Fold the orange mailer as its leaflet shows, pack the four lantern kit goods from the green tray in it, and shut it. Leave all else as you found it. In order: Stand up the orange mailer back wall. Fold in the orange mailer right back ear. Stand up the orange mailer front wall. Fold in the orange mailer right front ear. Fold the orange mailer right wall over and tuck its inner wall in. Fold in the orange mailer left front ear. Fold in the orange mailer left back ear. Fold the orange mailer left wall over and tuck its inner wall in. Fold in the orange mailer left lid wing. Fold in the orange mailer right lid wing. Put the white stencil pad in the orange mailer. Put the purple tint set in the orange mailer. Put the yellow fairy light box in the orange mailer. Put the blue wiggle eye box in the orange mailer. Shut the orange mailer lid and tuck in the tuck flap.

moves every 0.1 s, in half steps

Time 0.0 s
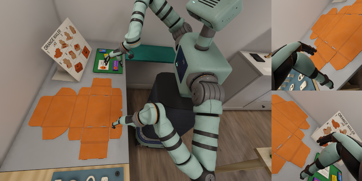C551 R483627399500600500400500503080t513490603i518589604m503590605e523547463 L506643309500600500600500497081t513510603i518411604m503410605e579628261

R502498501 L502496501
B500505503
B501518510
R502496497 B502533518
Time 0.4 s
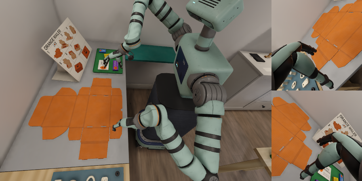C551 R482627394500600499400500501080t513490603i518589604m503590605e522547458 L507642303500600499600500499081t513510603i518411604m503410605e581627257

B502543523
B502546525
B502542523
B502530516
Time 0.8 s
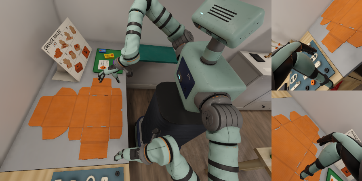C551 R481627362500600501400500494080t513490603i518589604m503590605e516547433 L512644274500600501600500506081t513510603i518411604m503410605e589627237

B501514508
hold
R501498516 L501492516
hold
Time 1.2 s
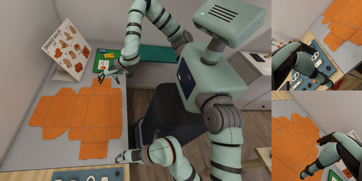C551 R481627363500600500400500493080t513490603i518589604m503590605e515547429 L513642275500600499600500507081t513510603i518411604m503410605e590627233

hold
hold
hold
hold
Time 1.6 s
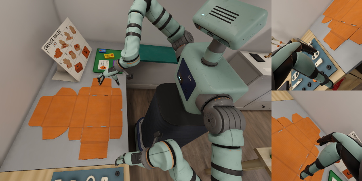C551 R481627360500600501400500493080t513490603i518589604m503590605e515547428 L513643272500600500600500507081t513510603i518411604m503410605e591628233

hold
Rt503501501i500502499
Rt526517502i501508496m500506499
Rt547543492i503521488m500515496
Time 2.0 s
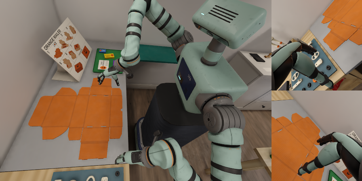C551 R481627361500600500400500493080t528497605i518591603m503593605e515547428 L513643273500600500600500507081t513510603i518411604m503410605e591627233

Rt546566476i504528481m500529488
Rt518576462i504525481m500529486
Rt490561465m500519488
Rm500509492
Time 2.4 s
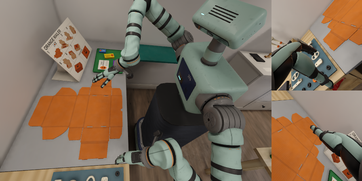C551 R481627361500600500400500493030t558578567i522619584m503623591e515547428 L513643273500600500600500507081t513510603i518411604m503410605e591627233

Rt489511495i500499500m500505495
Rt496499504i501493507m500485510
Rt493491511i501485513m501442517
Rt486487513i502480514m501412489
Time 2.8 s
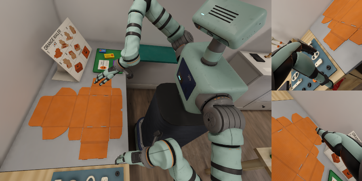C551 R481627361500600500400500493007t547580572i523609592m504589606e515547428 L513643273500600500600500507081t513510603i518411604m503410605e591627233

Rt479485510i502485510m501429457
Rt484491504i501490505m501464450
Rt491494502i500493504
Rt496498500i499494503m500499490
